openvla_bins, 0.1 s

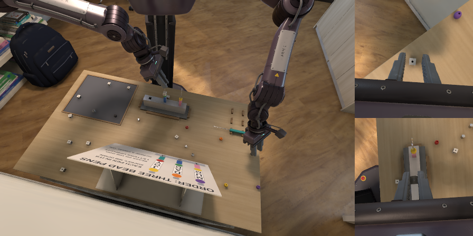R -52 -145 706, 44 54 71, -21 84 -50, 13. L 341 140 724, 25 79 56, -81 49 -33, 28. Base. Camera 786, 5 -50 -86

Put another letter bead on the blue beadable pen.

128 131 133 128 128 128 0 128 131 134 128 128 128 66 128 128 128
